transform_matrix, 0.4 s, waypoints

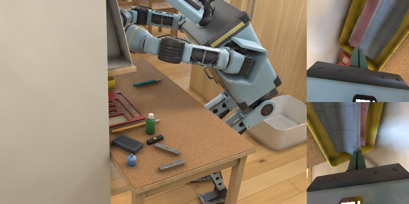R 726 -207 93, 58 -4 -81, 75 40 52, 3. L 678 -3 93, 57 0 -82, -75 -39 -52, 2. Base. Camera 845 1503 796, -25 -83 -50, -96 26 4
right matrix: -0.300 0.754 0.585 0.726 0.916 0.398 -0.043 -0.207 -0.265 0.523 -0.810 0.093; gripper: 0.003
left matrix: 0.322 -0.754 0.573 0.678 -0.919 -0.395 -0.003 -0.003 0.228 -0.525 -0.820 0.093; gripper: 0.002
base: 0.000 0.000 0.000

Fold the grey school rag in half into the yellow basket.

right matrix: -0.299 0.751 0.589 0.751 0.916 0.399 -0.043 -0.200 -0.267 0.526 -0.807 0.072; gripper: 0.000
left matrix: 0.320 -0.752 0.576 0.703 -0.919 -0.394 -0.004 0.002 0.230 -0.528 -0.817 0.073; gripper: 0.000
